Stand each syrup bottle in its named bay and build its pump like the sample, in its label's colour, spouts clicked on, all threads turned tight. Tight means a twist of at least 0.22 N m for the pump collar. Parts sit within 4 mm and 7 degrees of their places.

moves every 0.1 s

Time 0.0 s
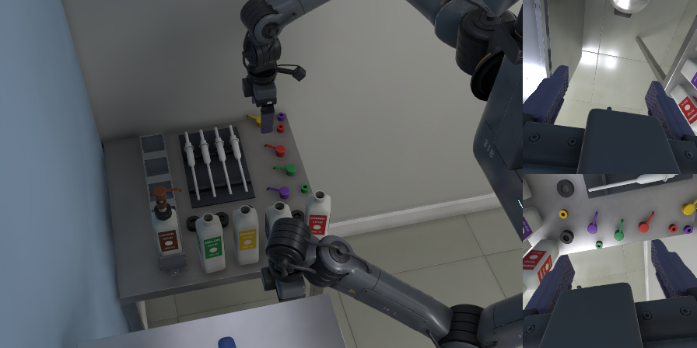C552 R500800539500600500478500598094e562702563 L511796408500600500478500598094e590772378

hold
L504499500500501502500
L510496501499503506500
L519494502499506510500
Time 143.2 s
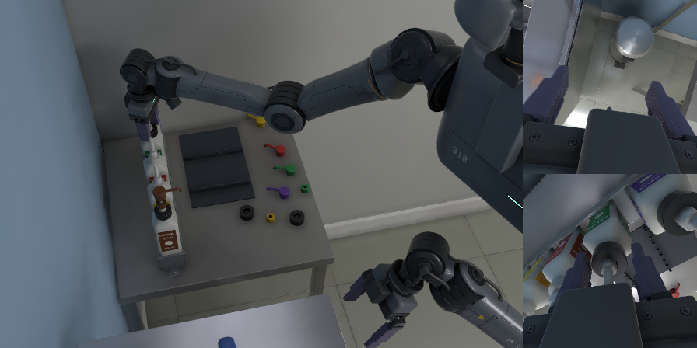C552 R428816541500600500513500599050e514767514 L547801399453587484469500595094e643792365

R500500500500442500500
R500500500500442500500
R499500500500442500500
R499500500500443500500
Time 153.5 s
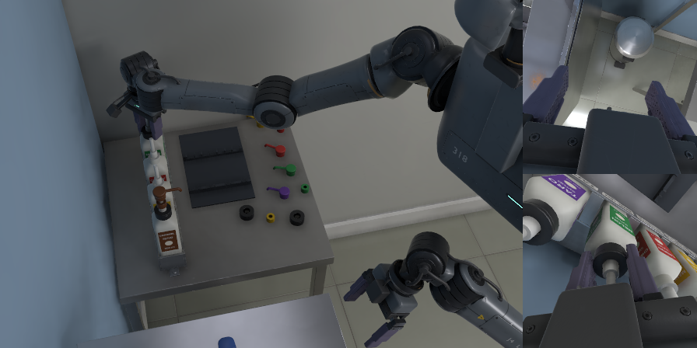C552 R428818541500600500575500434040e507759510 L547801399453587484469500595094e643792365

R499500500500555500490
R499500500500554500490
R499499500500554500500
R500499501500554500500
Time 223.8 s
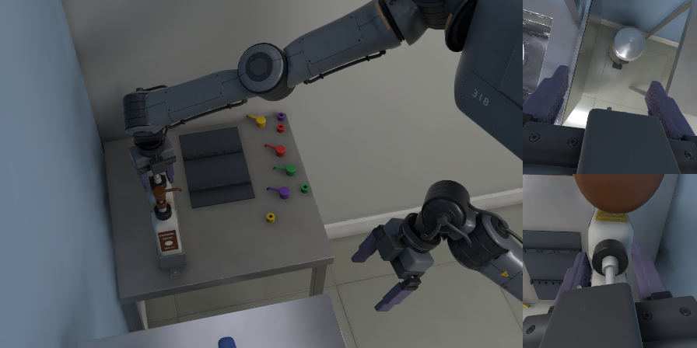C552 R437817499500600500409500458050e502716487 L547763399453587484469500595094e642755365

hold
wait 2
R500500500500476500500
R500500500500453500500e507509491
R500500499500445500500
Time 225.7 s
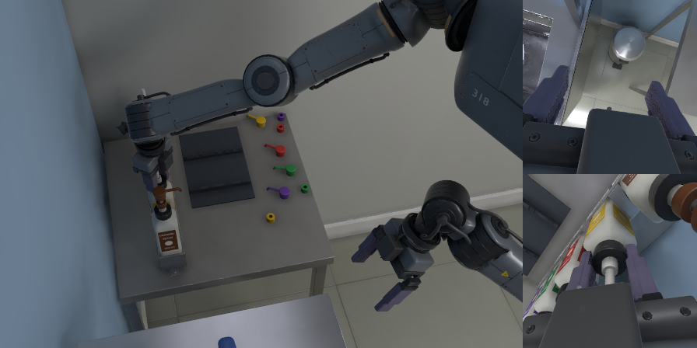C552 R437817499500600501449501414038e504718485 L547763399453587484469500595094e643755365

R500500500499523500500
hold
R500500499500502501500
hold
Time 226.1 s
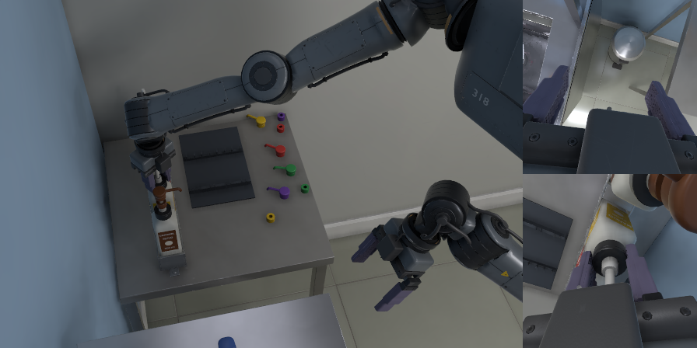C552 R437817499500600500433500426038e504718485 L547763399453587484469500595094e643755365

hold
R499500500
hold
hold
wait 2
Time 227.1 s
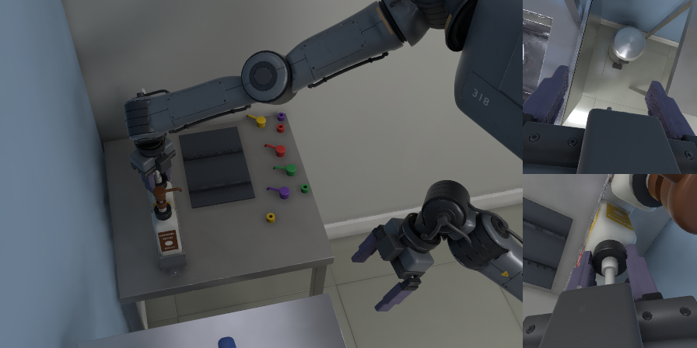C552 R437817499500600500433500426038e504718485 L547763399453587484469500595094e643755365

R499500500500522500500
R499500500500541500512
R499500500499530501500
hold
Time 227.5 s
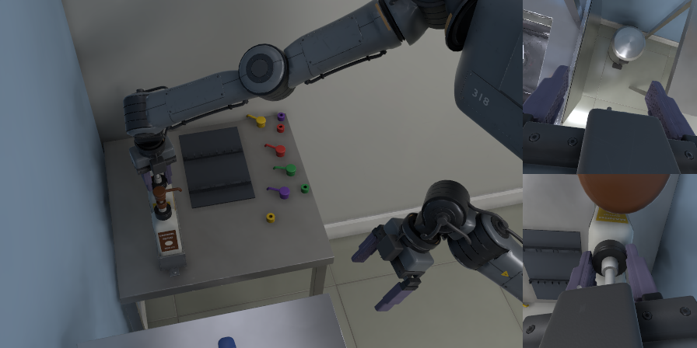C552 R437817499500600500409500458038e502716487 L547763399453587484469500595094e643755365

hold
R498500499
R499501499500500500500
R500501500
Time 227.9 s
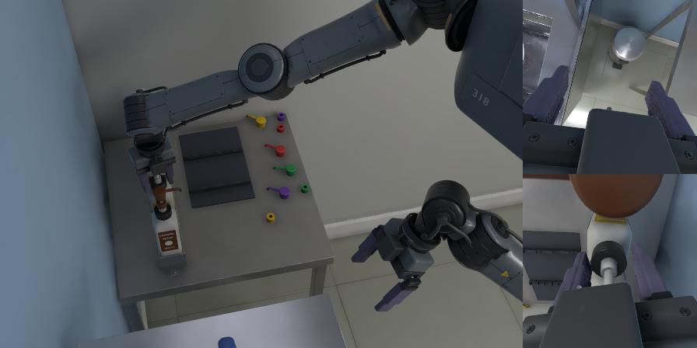C552 R437818499500600500409500458050e502716487 L547763399453587484469500595094e643755365

hold
hold
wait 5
R501500500
hold
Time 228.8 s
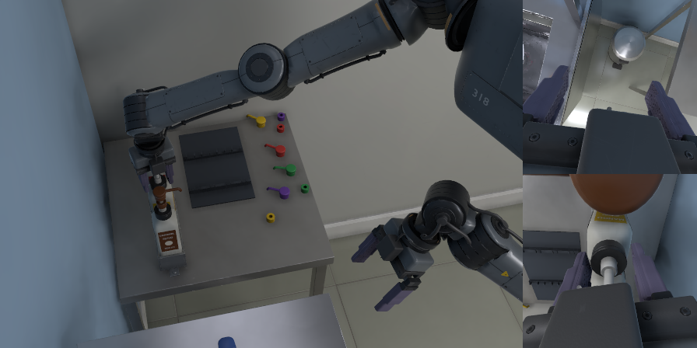C552 R437817499500600500409500458050e502716487 L547763399453587484469500595094e643755365

hold
hold
R500500501500476500500
R500500501500452500500
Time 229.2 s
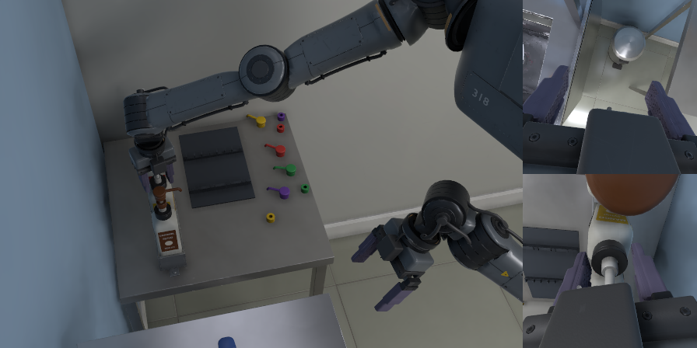C552 R437817499500600500416500445050e503716486 L547763399453587484469500595094e643755365

R500500499500444500500
R500500499500443500500
R500500500500443500500e509513494
R500500501500444500500
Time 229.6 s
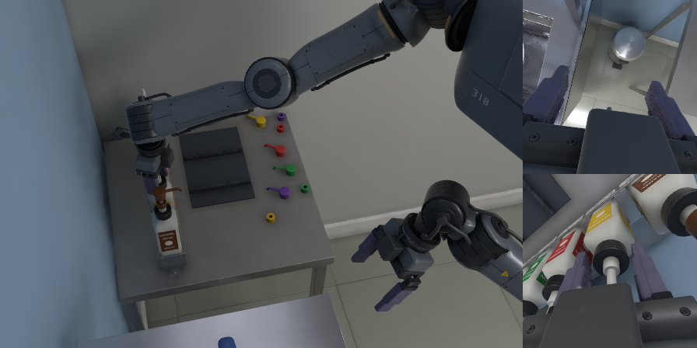C552 R437817499500600500487500401050e506720484 L547763399453587484469500595094e642755365

R501501499500443500500
R500500500500443500500
R499500500500443500500
R500500500500448500483
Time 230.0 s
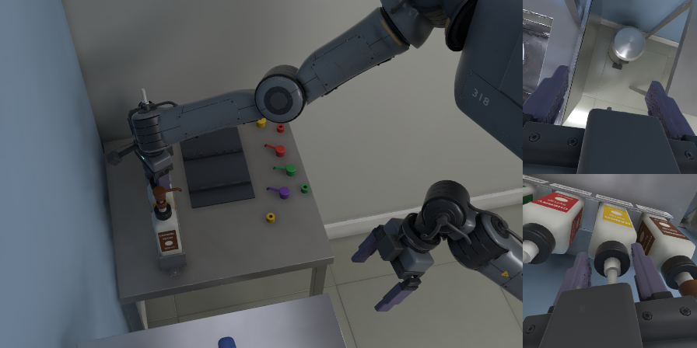C552 R437817499500600500568500427050e510726483 L547763399453587484469500595094e643754365

R500500500500468500500
R500500500499489500500
hold
R500500500500500500500
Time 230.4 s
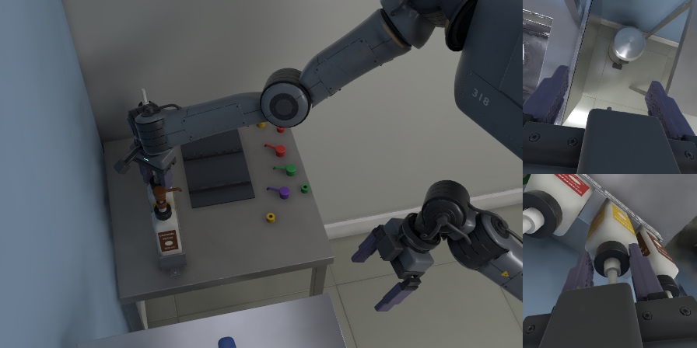C552 R437817499500600500586500449039e511728483 L547763399453587484469500595094e643754365

hold
hold
R500501500500500500493
R500501500500500500504
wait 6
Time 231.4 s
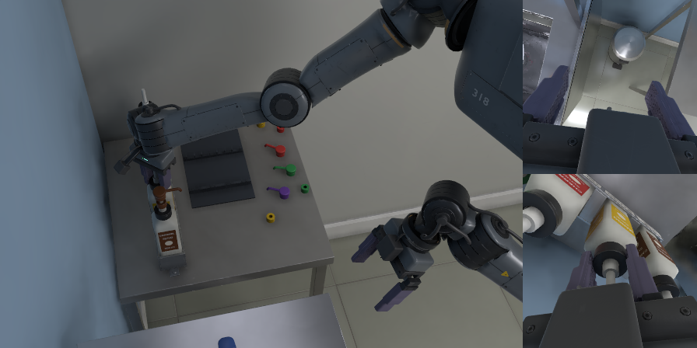C552 R437817499500600500586500449038e511728483 L547763399453587484469500595094e643754365

R500501501500524500500
R500501501500547500500
R500501500500554500500
R501501500500554500500
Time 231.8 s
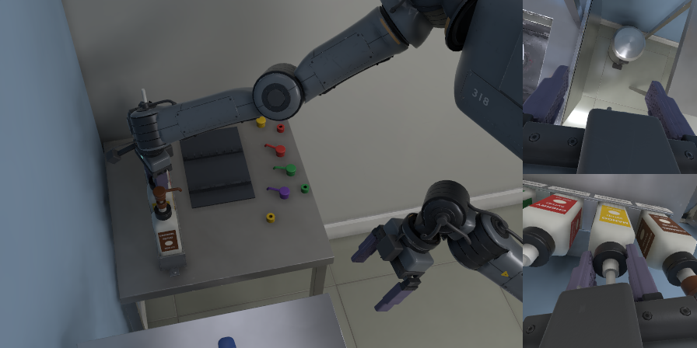C552 R437817499500600500546500411038e508724483 L547763399453587484469500595094e643754365

R501501501500555500500
R500501501500556500500
R500500501500557500490
R500500501500553500490
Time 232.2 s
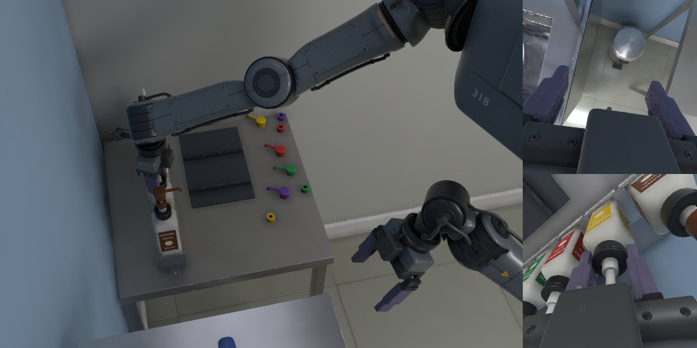C552 R437818499500600500467500406039e505719484 L547763399453587484469500595094e643755365

R500500501500534500500
R500500500500513500500
hold
hold
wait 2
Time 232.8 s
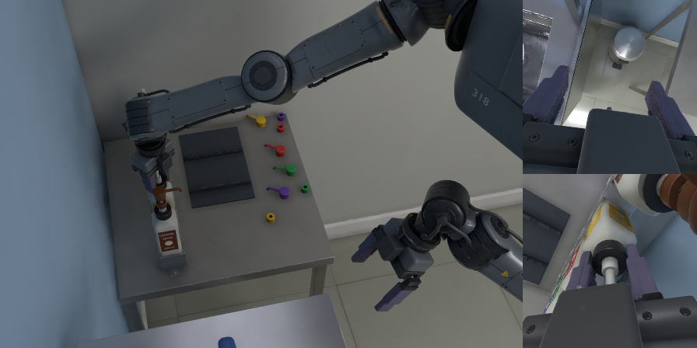C552 R437818499500600500442500419039e504718485 L547763399453587484469500595094e643754365

R501500500500502500515
hold
hold
hold
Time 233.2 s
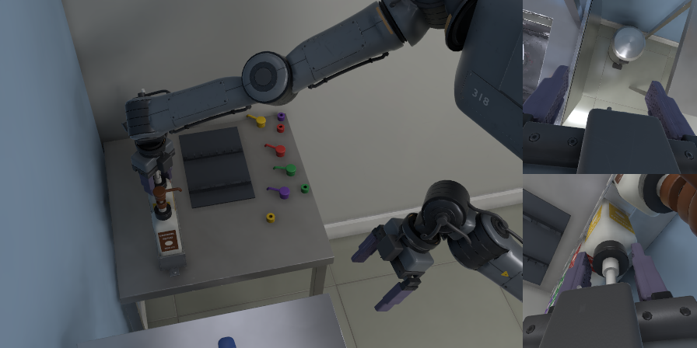C552 R437818499500600500441500419054e504718485 L547763399453587484469500595094e643754365

hold
hold
hold
hold
R500492499
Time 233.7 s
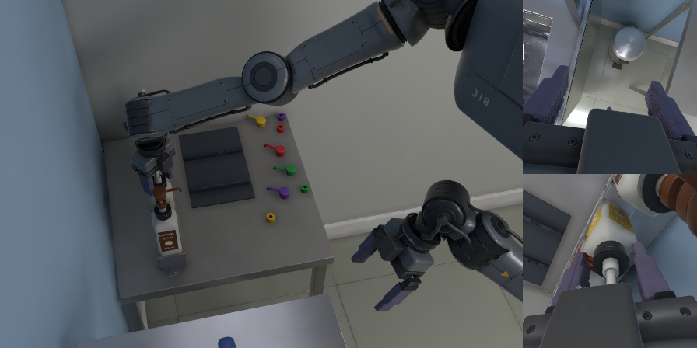C552 R437817499500600500440500420054e504718485 L547763399453587484469500595094e643754365

R501483498500499500500
R504473496500497499500
R509470496500493499500e511507475
R518484498500487500500e518517477
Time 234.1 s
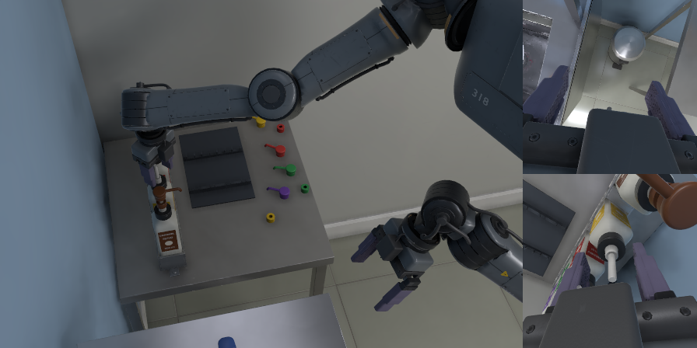C552 R439806498499600500447500415054e507720476 L547763399453587484469500595094e643755365

R529506501501481499497e523525483
R540524506502473497500
R548534508504465495500
R553537509504462493500
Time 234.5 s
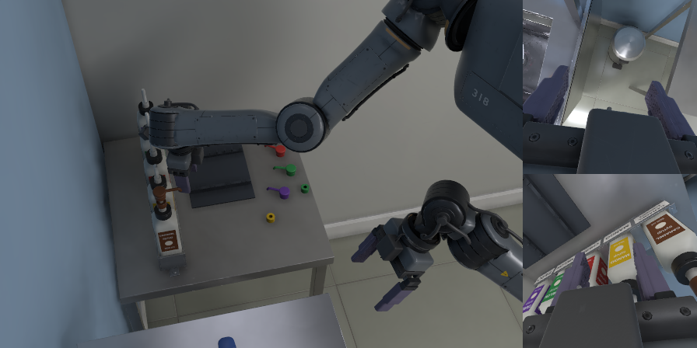C552 R458817500504600505489505401053e520733469 L547763399453587484469500595094e642755365

R554536509504462492500
R554534510504463491487
R555535509503462490500
R556538507501461489500e546526507
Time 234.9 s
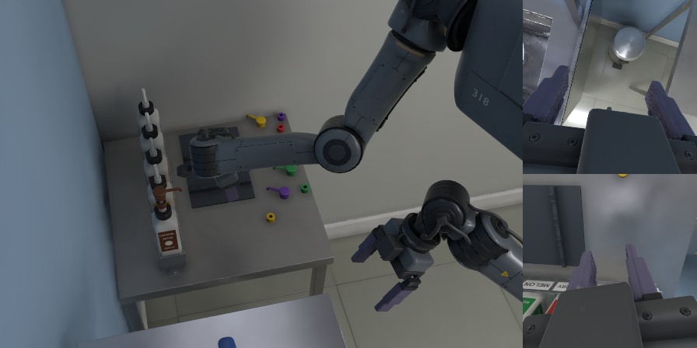C552 R482833504513598514547507412038e538746469 L547763399453587484469500595094e642755365

R554539506501463489500
R548542504502473490500
R539542501502485493500
R524533500501494497500
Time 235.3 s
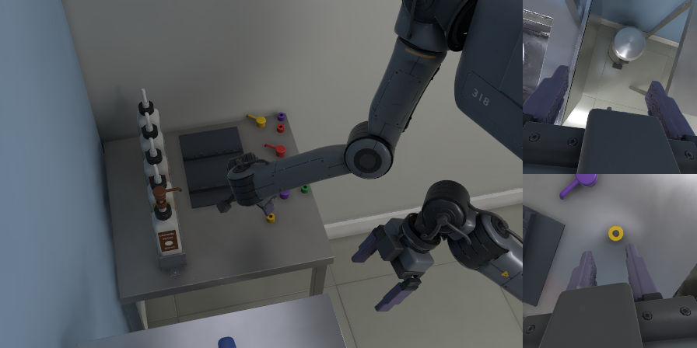C552 R502851504520596522575500433038e554753471 L547763399453587484469500595094e643755365

R512522500
R503510500500500500500
hold
R500500500
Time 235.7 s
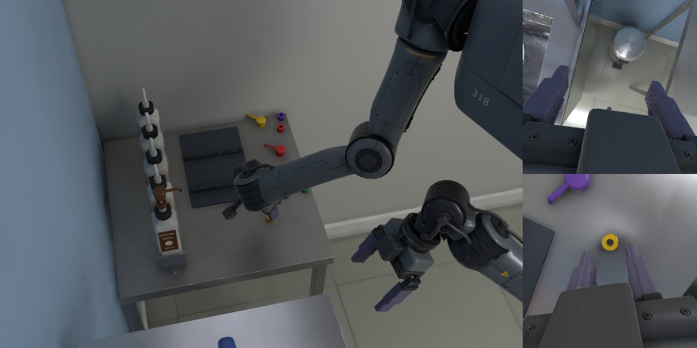C552 R503855505520595522575500434038e555754472 L547763399453587484469500595094e643755365

hold
hold
hold
R501510502
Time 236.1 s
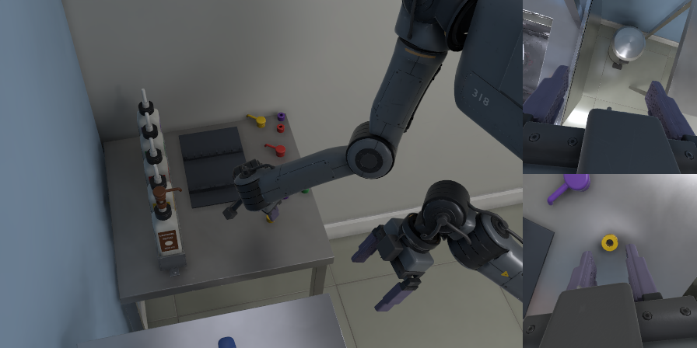C552 R504855505520596522575500434038e555754472 L547763399453587484469500595094e643755365

R503520504
R504522505
R503520504
R502513503
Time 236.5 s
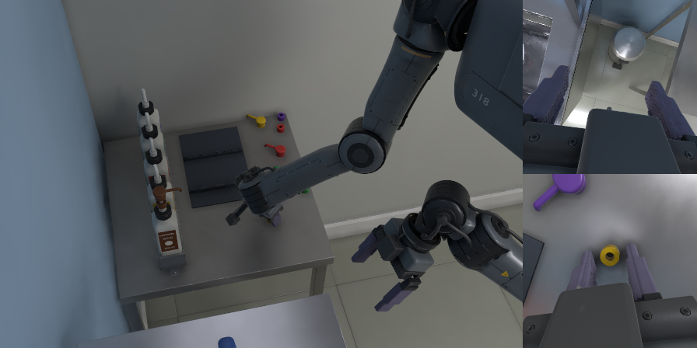C552 R505865507520595522575500434038e552754475 L547763399453587484469500595094e643755365

hold
hold
R500500499500500500462
hold
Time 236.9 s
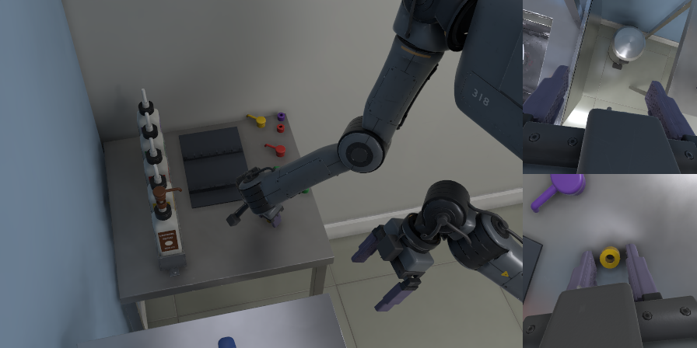C552 R505865507520595522575500434038e552754475 L547763399453587484469500595094e643755365

hold
hold
hold
hold
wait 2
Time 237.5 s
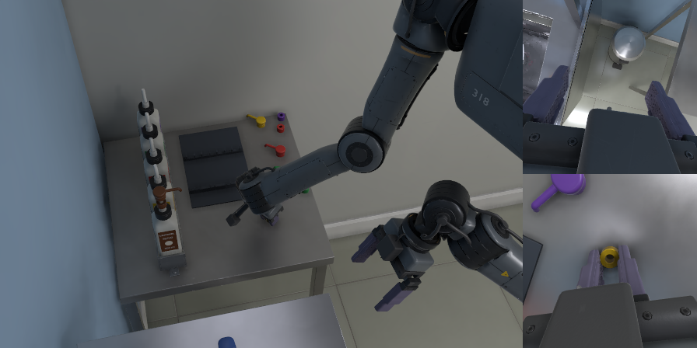C552 R505865507520595522575500434021e552754475 L547763399453587484469500595094e643755365

R499494500
R496486500499498500500
R488476499498493499500
R478466499497486497500
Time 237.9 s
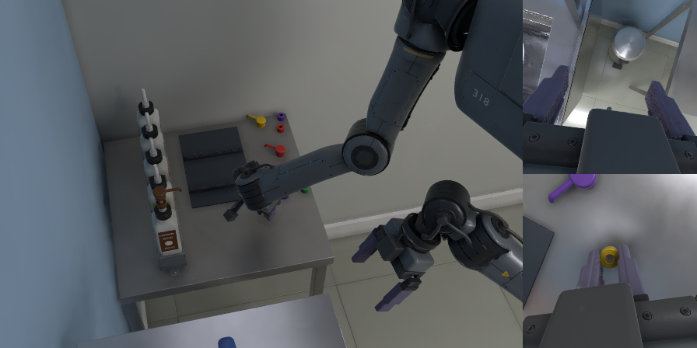C552 R502857506519596522580498440021e553754474 L547763399453587484469500595094e643755365

R466458497495473498500
R459454496493462499500e502503513
R457453494492457500500
R455452494493455502500
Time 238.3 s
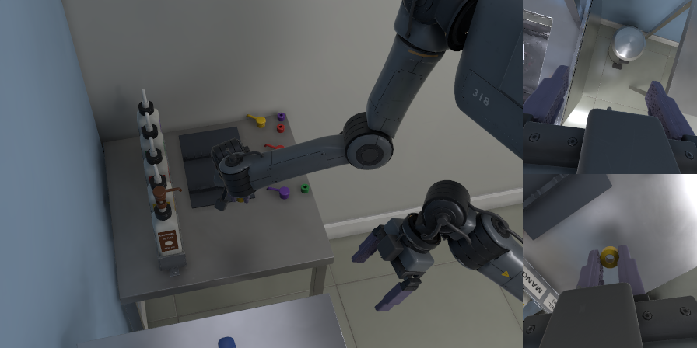C552 R484836504507598519600494493021e554755478 L547763399453587485469500595094e643754365

R454452493495455503500
R456453493497455504500
R455452494499455505500
R455452494500455505500
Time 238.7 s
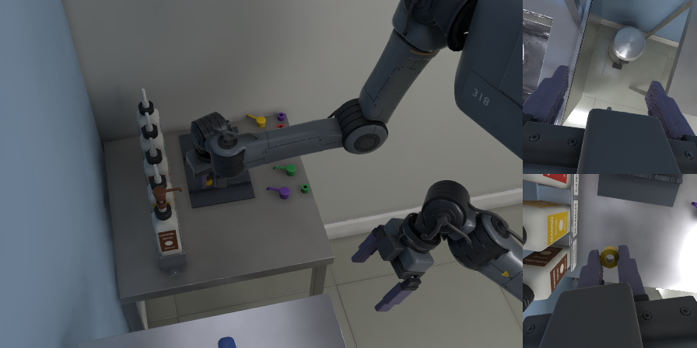C552 R464815501489598515581501558021e551756489 L547763399453587485469500595094e643754365

R455451493502455506500
R455453494504457507500
R457461495505466506500
R460471496504477504500
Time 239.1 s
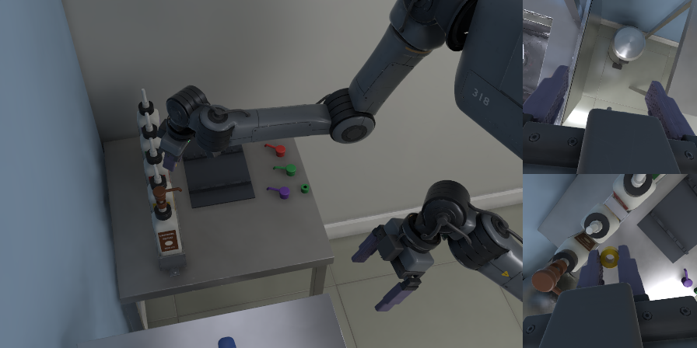C552 R445797499474596510536501593021e545754495 L547763399453587484469500595094e643754365

R469486498502488503500
R480499499500496501500
R492504500500499500500
R497502500
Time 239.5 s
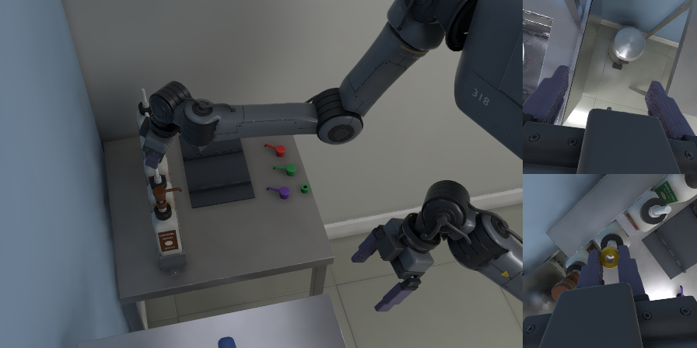C552 R437795499472596509529500596021e538750492 L547763399453587484469500595094e643754365

hold
hold
R501503500
R502506499
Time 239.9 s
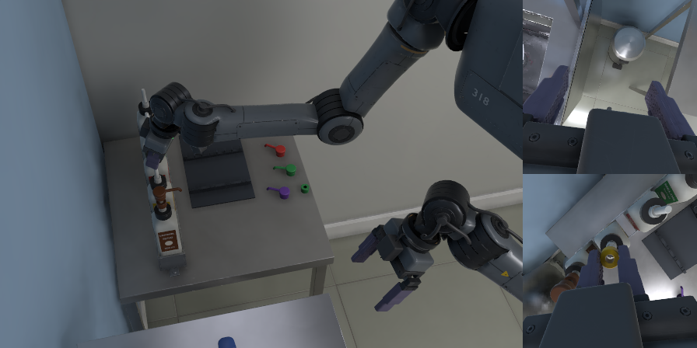C552 R437796499472596509529500596021e539751491 L547763399453587484469500595094e643754365

R502509499
R501510499
R500506500
hold
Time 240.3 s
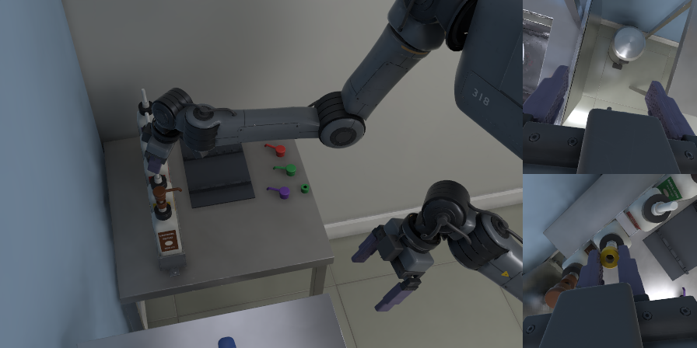C552 R438799499472596509529500596021e539751489 L547763399453587484469500595094e643754365

hold
hold
R500510500
R500520500
R500520499
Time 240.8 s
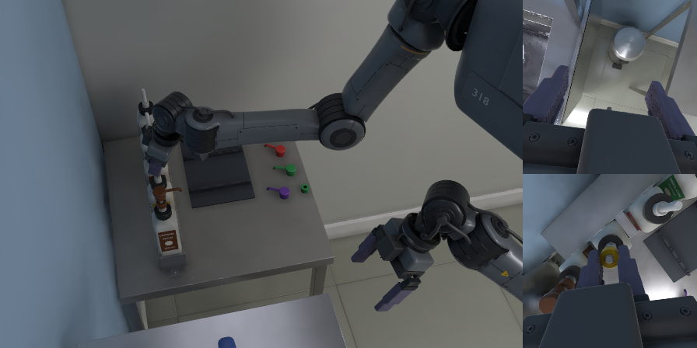C552 R438804499472596509529500596021e540751487 L547763399453587484469500595094e643754365

R500514500
R500509500
R501506500500500500516
R500502500
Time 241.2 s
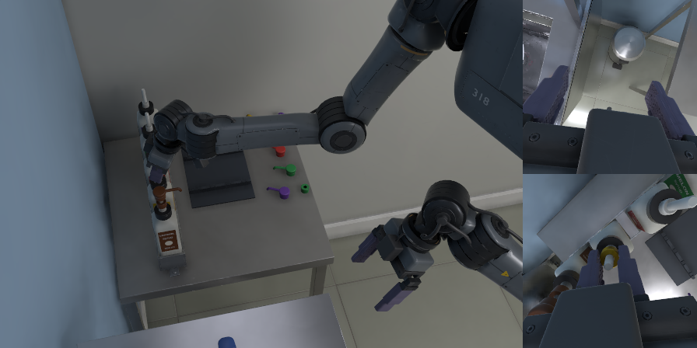C552 R438808498472596509529500596021e540751485 L547763399453587484469500595094e643754365

hold
hold
hold
hold
R506495499
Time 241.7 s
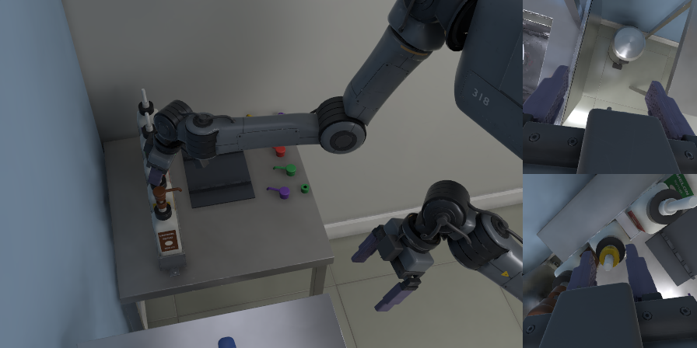C552 R437808499472596509529500596037e540751485 L547763399453587484469500595094e643754365

R513491499
R523491506
R530493516
R535502530500499499500
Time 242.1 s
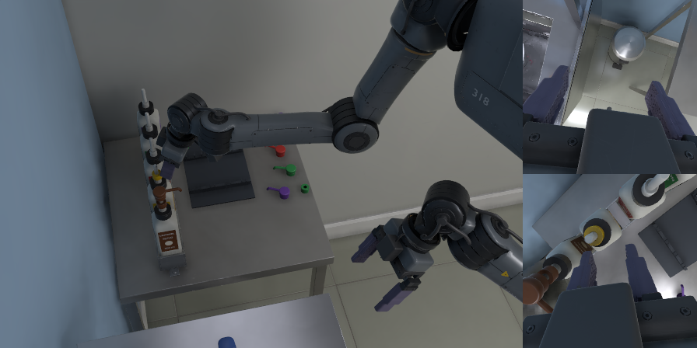C552 R447805502471595509529500596037e549755489 L547763399453587484469500595094e643754365

R536512540500498499500
R536517546500497498500
R536519549500496497500
R535519551500496497500
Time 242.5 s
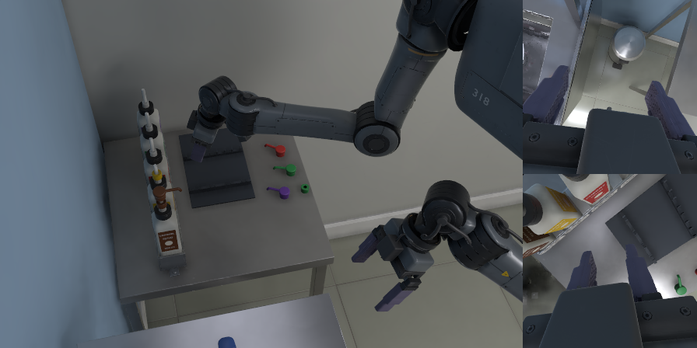C552 R463811521474596507525499597037e561758489 L547763399453587485469500595094e643754365

R536520550499497497500
R536520549499497497500
R535520549500497497500
R535520550500497497500
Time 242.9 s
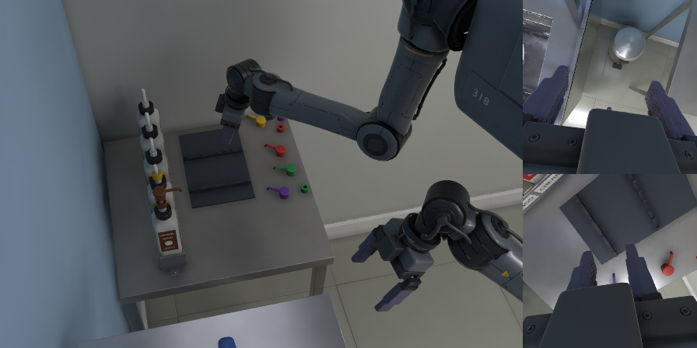C552 R479820543478597505519500598037e564758487 L547763399453587485469500595094e643754365

R536520550500497497500
R536520549500496497500
R537520549500496497500
R538520548500497497500
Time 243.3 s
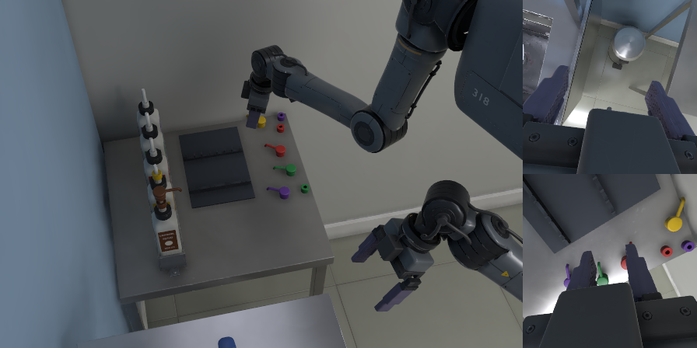C552 R496829564482598503514500599037e561758494 L547763399453587485469500595094e643754365

R538520546499497497500
R536520543
R532518538500499499500e497497525
R524514527
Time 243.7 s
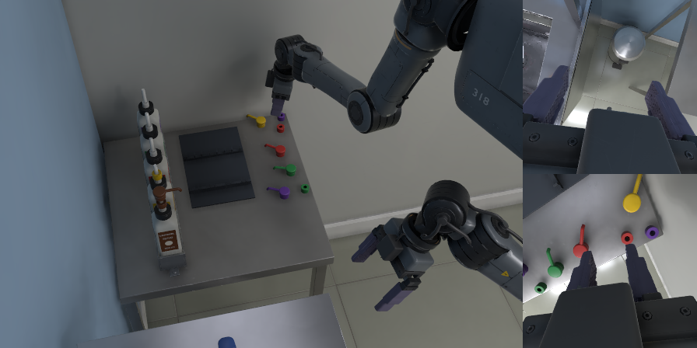C552 R512838583485599501510501599037e560757506 L547763400453587485469500595094e643754365

R514508516
R507503507
R502501502
hold
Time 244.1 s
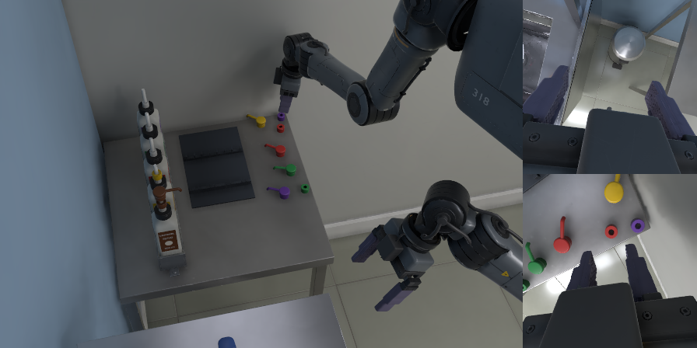C552 R516840587485599501510501599037e560757509 L547763399453587485469500595094e643754365

hold
R500500500
R500505500e500506499 L500505500e500505500
R500513500e500514499 L500513500e500514500
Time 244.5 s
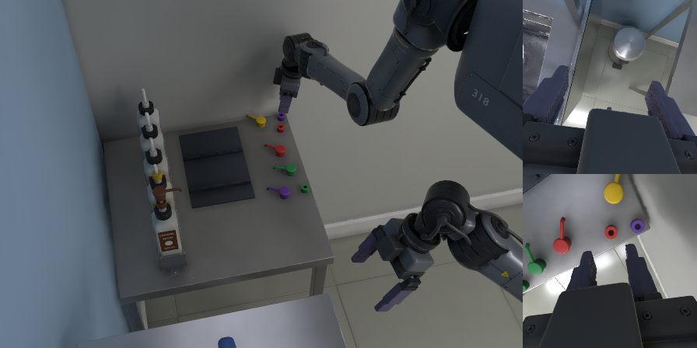C552 R515841588485599501510500599037e560757509 L547764399453587485469500595094e643755365

R500521500e500520500 L500521500e500520500
R500524500e500521501 L500524500e501521499
R500524500e500521501 L500525500e502520498
R500521500e500520500 L500521500e501520499
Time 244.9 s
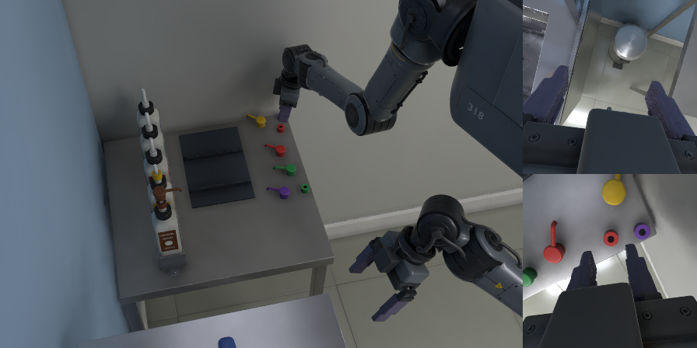C552 R515851588485599501510500599037e560766509 L547774399453587484469500595094e643764364

R500515500e500520498 L500515500e498521502
Re500513497 Le498513503
hold
hold
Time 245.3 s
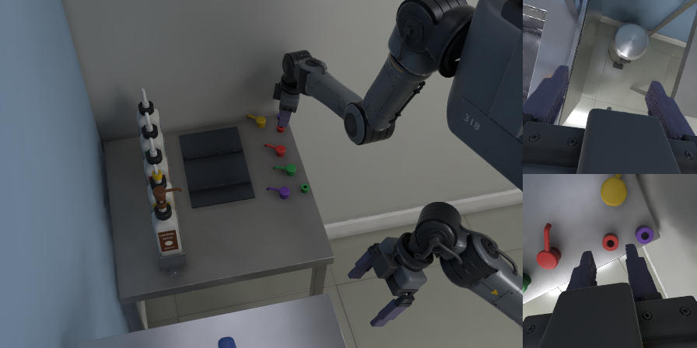C552 R515855588485599501510500599037e560772509 L547778399453587485469500595094e642770365

hold
hold
R499511501500499500500
R497521501
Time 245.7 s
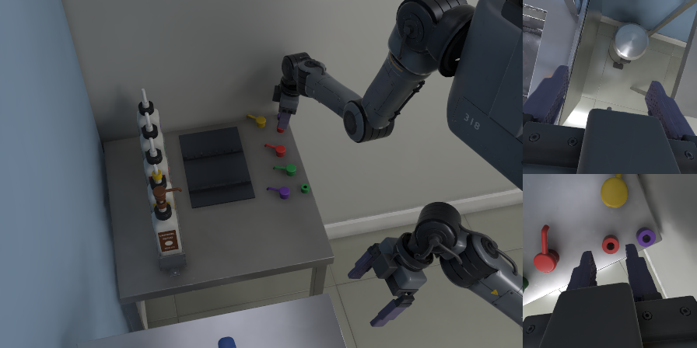C552 R515858588485599501510501600037e559772510 L547778399453587484469500595094e643770365

R497524501501499500500
R497522501
R499513500500500500500
R500504500
